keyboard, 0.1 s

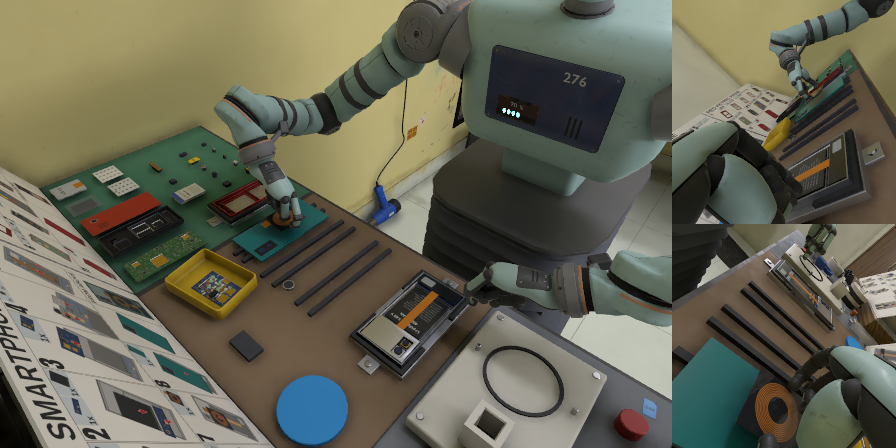R -91 508 617, 0 100 0, 57 0 -82, 29, tips 13 11 91, 13 69 92, 6 37 56. L 201 481 402, -40 90 19, 85 44 -28, 0, tips 18 -37 67, 14 -40 104, 5 -37 62. Base. Camera 537, 0 64 77, 100 -1 0

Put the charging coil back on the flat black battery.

R> d11 r5 s11 x15 thumb 0 1 0 index 0 -2 0 middle 0 0 -1
